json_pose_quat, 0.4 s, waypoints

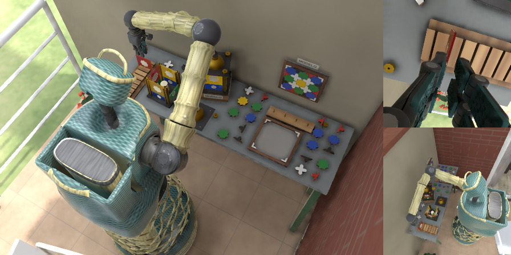R 587 289 152, 0 0 -100, -100 2 0, 14. Base. Camera -401 -694 1678, 40 29 -87, 49 -87 -6
{"arm": {"position": [0.587, 0.289, 0.152], "rotation": [0.003, 0.701, -0.713, 0.000], "gripper": 0.014}, "base": [0.000, 0.000, 0.000]}

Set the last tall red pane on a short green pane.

{"arm": {"position": [0.588, 0.290, 0.105], "rotation": [-0.001, 0.703, -0.712, 0.000]}}
